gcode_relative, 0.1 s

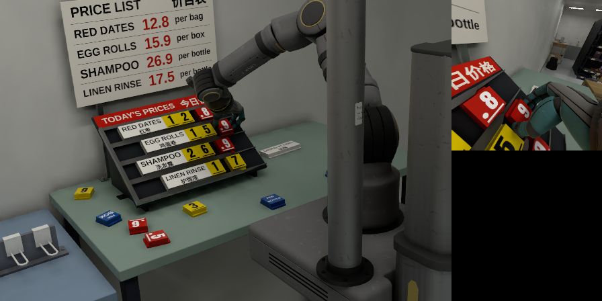R 596 -31 123, 57 0 -82, 0 -100 0, 35, tips 13 15 104, 17 62 105, 3 62 106. Base. Camera -640 706 574, 81 -48 -34, -53 -84 -7

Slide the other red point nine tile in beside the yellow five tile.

G91 G1 X0.0 Y1.6 Z0.2 A0.0 B0.0 C0.0 S20.3
